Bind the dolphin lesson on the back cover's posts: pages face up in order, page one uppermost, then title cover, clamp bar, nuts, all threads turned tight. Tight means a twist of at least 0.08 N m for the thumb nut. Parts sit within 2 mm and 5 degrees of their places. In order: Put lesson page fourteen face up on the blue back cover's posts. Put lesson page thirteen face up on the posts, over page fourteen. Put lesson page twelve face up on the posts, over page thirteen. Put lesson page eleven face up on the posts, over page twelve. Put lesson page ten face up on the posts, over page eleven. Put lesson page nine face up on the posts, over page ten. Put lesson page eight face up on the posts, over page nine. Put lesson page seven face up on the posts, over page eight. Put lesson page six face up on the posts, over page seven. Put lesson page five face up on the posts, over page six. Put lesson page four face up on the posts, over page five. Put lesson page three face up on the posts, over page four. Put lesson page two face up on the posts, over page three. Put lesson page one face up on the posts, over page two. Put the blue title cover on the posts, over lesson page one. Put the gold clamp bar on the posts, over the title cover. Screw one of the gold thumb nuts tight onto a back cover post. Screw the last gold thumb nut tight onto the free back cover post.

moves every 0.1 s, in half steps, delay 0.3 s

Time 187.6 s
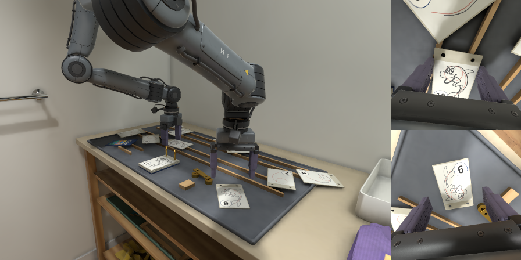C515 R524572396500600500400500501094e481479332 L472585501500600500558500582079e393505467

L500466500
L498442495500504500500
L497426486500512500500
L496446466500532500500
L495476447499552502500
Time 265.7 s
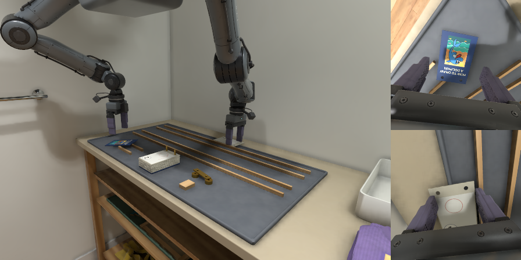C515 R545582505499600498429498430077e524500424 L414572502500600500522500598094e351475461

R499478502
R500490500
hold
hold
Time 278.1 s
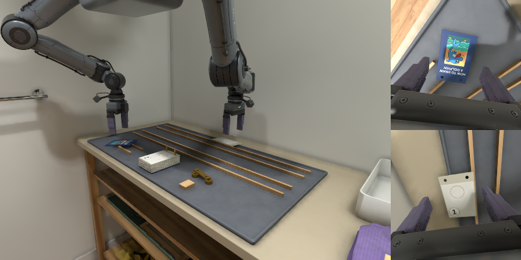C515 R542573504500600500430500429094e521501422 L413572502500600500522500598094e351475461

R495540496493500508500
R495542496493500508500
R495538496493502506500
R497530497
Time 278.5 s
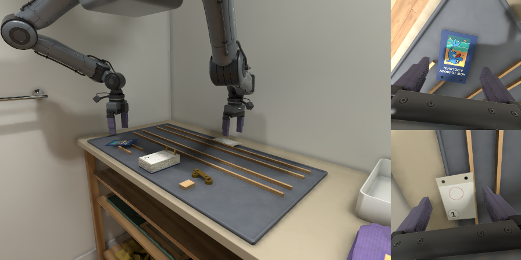C515 R541577504497600497429495429094e522500425 L413572502500600500522500598094e351475461

R499522497
R499516497
R500508500
hold
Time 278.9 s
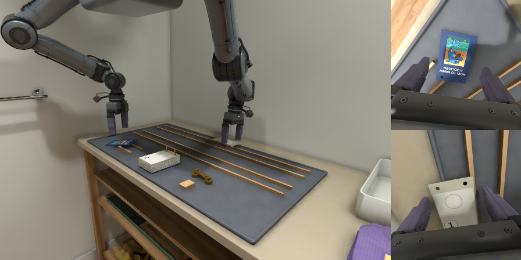C515 R540585503493599493429490430094e524498428 L413572502500600500522500598094e351475461

hold
R500500500500500500477
hold
hold
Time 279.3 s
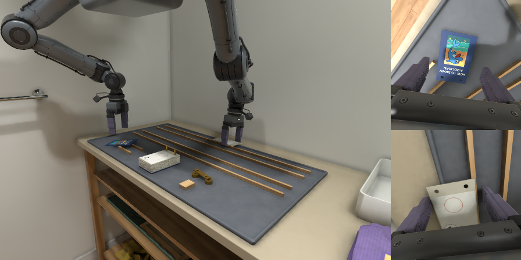C515 R540586503493600493429490430094e524498429 L413572502500600500522500598094e351475461

hold
hold
hold
hold
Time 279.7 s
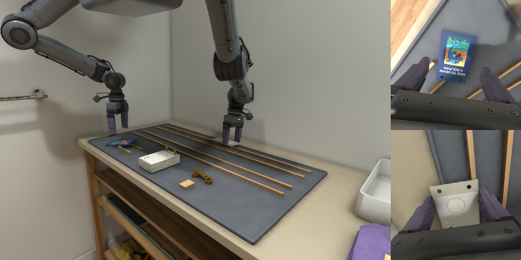C515 R540586503493600493429490430079e524498429 L413572502500600500522500598094e351475461

hold
R500484500503500499500
R500466500503500497500
R500442500507500492500
R494424498511496489500
R467442474507478492500
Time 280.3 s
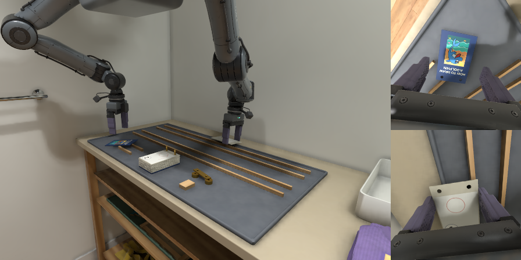C515 R540581503495600495429493430079e523499426 L413572502500600500522500598094e351475461

R437470452503460497500
R422490442500452500500
R420498441497450501500
R420500441497450501500
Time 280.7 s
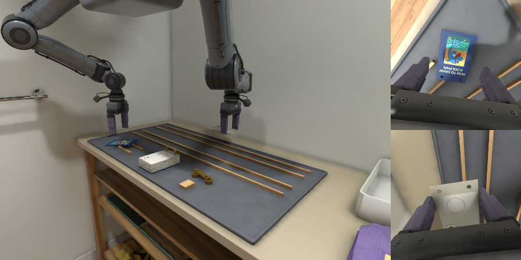C515 R533570498500600501441501419079e515505414 L414572502500600500522500598094e351475461

R421502439500452500500
R421502439500452500500
R422502442499450502500
R423502444499450502500
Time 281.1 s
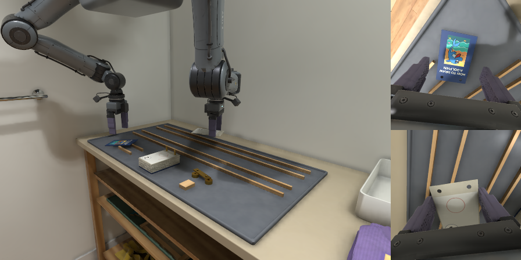C515 R516570484501600500475501403079e506508402 L413572502500600500522500598094e351475461

R422502442499452502500
R423504440497452501500
R423506440498452499500
R422508442500452500500
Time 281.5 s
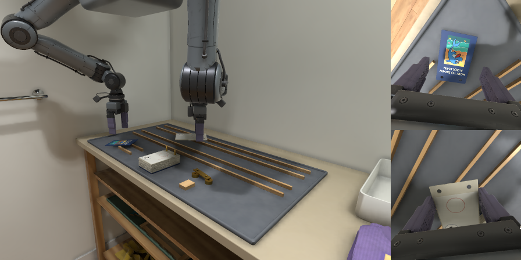C515 R498570471500600500514500401079e501509390 L413572502500600500522500598094e351475461

R424508442499452502500
R425506445499452502500
R428506448500456500500
R447504460500468500500e524498488
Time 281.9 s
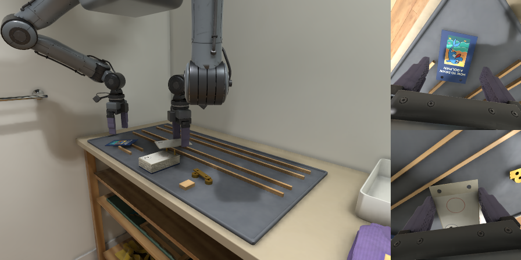C515 R481571457500600500549500413079e505508382 L414572502500600500522500598094e351475461

R467502474499480502500e510498485
R484500487499490502500e504498491
hold
hold
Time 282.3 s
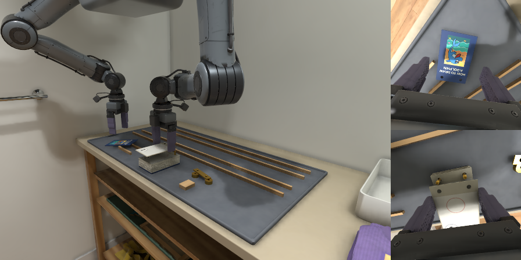C515 R468572448500600500571500430079e511508380 L413572502500600500522500598094e351475461

R500500500
R500500500 L503502499500500500494
R508500507 L512508496499500497500
R518502515 L526516495498500493500
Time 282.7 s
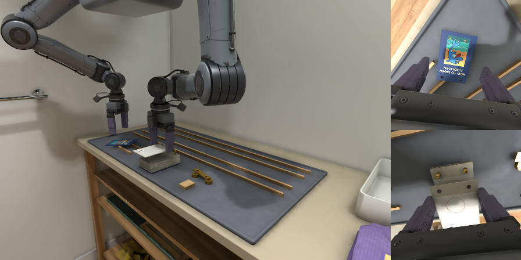C515 R468572448500600500571500430079e511507379 L413572502500600500522500598094e351475461

R519504518 L537522493499500491500
R517506517 L543526489497500490500
R511506511 L541528488498500489500
R505508504 L538528491499500491500
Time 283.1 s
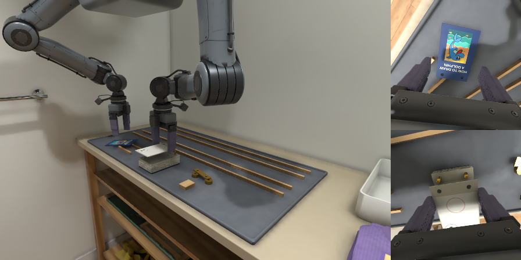C515 R471573450500600500571500430079e510508380 L419576501504600499522500598088e353477461

R500510500 L522528494498500495500
R500514500 L512526496
R499518502 L504520500
R500518500 L502514501
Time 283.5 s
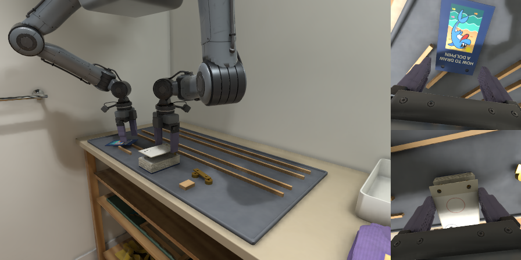C515 R472574452500600500571500430079e513508383 L426582499510599497522500598088e356481462

R500512500
hold
L500500500
hold
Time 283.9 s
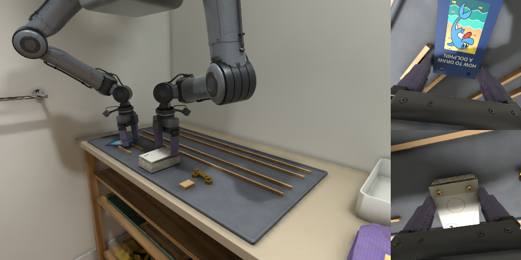C515 R472577452501600500571499430079e518507385 L427586499511599497522501598088e357482463

hold
R500500500
R500498500
R500502500
R500508500
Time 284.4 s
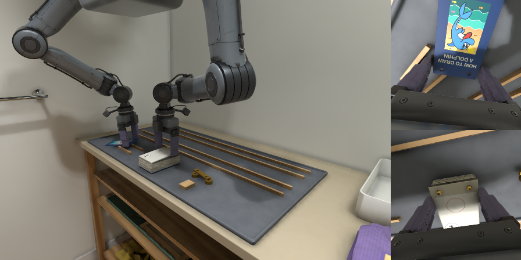C515 R472577452500600500571500430079e517507385 L427586499511599497522501598088e357483463

hold
hold
R500502500
R500498500
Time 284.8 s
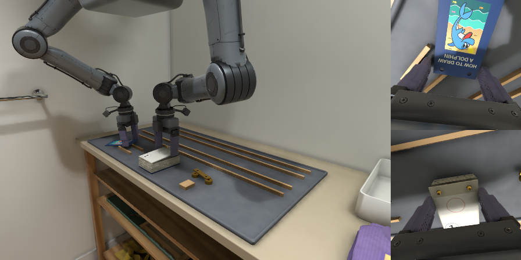C515 R472577452501600500571499430079e518507386 L427586499511599497522501598088e357482463

R500502500
R500508500
hold
R500502500
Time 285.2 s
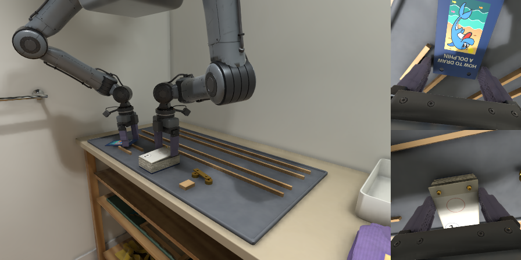C515 R472578452500600500571500430079e518507385 L427586499511599497522501598088e357483463

hold
hold
R500504500
R500506500500500500510 L500500500501500498483
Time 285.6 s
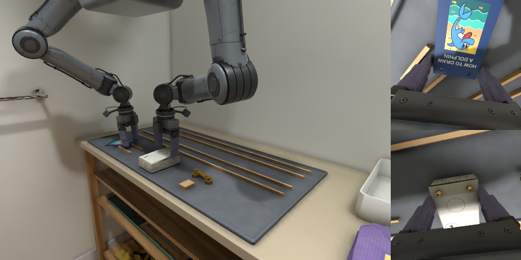C515 R472578452500600500571500430079e519507386 L427586499511599497522501598088e357482463

R500504500500500500508
hold
hold
hold
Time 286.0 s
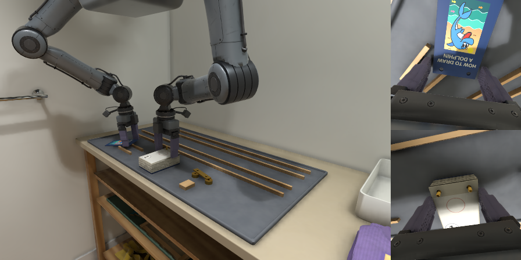C515 R472579452499600499571500430079e519507386 L427586499511599497522500598080e357482463

hold
hold
hold
R500484500 L500484500500500504500
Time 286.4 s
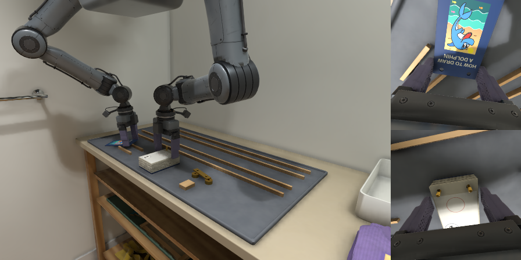C515 R472579452500600500571500430087e520507387 L427586499511599497522500598079e357482463

R505466498 L500464500502500507500
R530460490500508500500 L503442499503498514500
R562462479500514500507e444492424 L514430497503494519500
R590478467500518500500e466486422 L552448488502480511500
R601492460501522498500e488482431 L586474478500468504500
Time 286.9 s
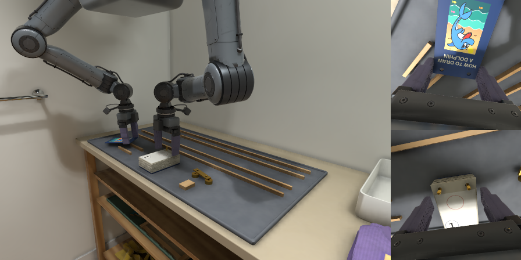C515 R474574452500600500571500429087e511507380 L427580499507600498522500598079e357481461

R606498464501522498500e486484443 L599488468499462502500
R603500467500522500500e476486458 L594496457500458500500
R599502468500522500500e469488471 L583500442501456498500
R601502467501522498500e463492484 L574500432500456500500
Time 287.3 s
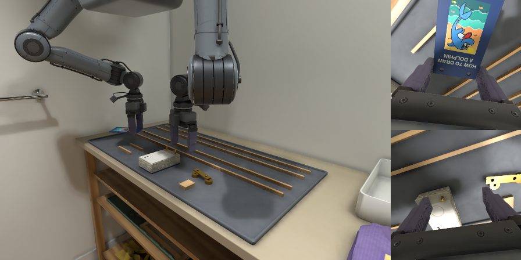C515 R497570444499600500557500418094e505504364 L443570494500600500500500600079e366489459

R602504465499522497500e456496498 L562502419498458499500
R597504467499520497500e454500514 L554504407498458499500
R570502476500516500500e468504522 L536506402498460499500
R544500485500510500500e479504520 L529506400498462499500
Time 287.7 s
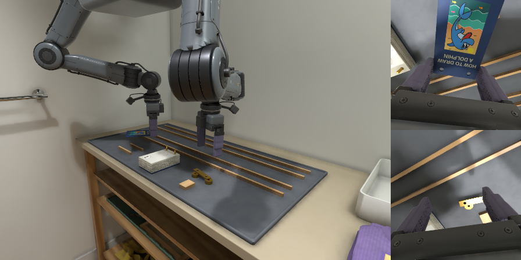C515 R520571436500600500543500410094e495502361 L460570479500600500466500594079e371496480

R522500494e491502507 L519506398498466499500
Re498502499 L510506403498470499500
L501502425498478499500
R499500502500502500500 L499500452497486501500
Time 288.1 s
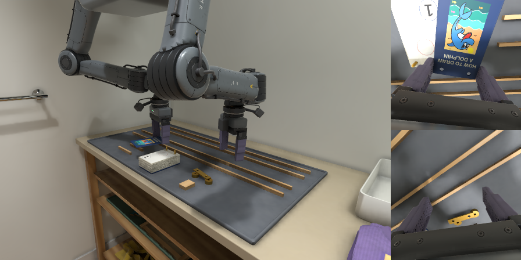C515 R530571432499600500535500406094e489503365 L467572458500600501440500580079e385501494

R499500502 L498500478
L499498491500498500500
hold
L501500503
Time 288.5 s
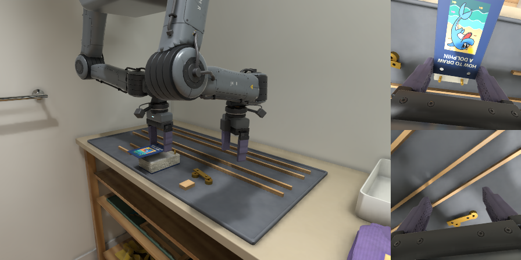C515 R530571432499600500534500406094e489503365 L467572447500600500431500572079e392504495

hold
R500500500
L510500508
L525500525
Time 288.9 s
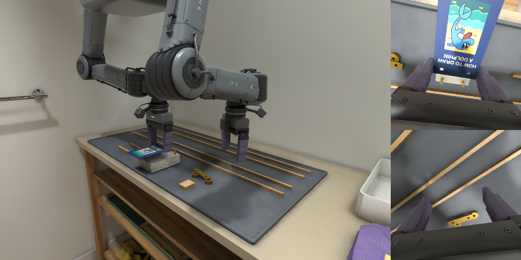C515 R530571432499600500534500406094e489503365 L467572447500600500430500572079e393504496

L533502532
L533504532
L525506525
L512506513
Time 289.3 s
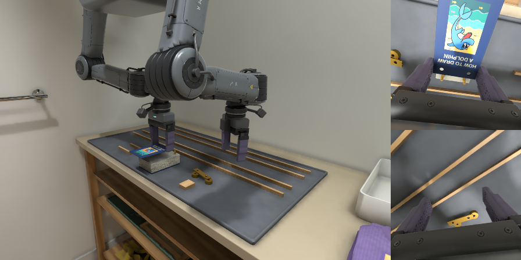C515 R530571432499600500534500406094e489503365 L471572450500600500430500572079e392504492

L503508503
L500512500
L500516500
L500520500
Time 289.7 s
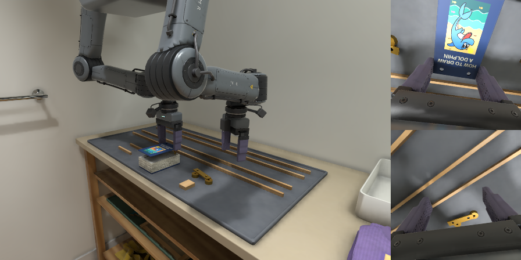C515 R530571432499600500534500406094e489503365 L475574454500600500430500572079e393505489

L500516500
hold
L500500500
hold
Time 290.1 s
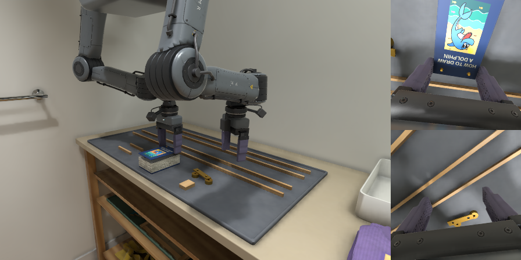C515 R530571432499600500534500406094e489503365 L475578454500600500430500572079e393505488

hold
L500504500
L500508500500500500510
L500506500500500500508
hold
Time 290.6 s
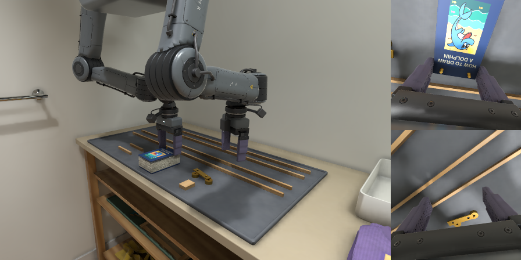C515 R530571432499600500534500406094e489503365 L475578454500600500430500572079e393505488

hold
hold
hold
hold
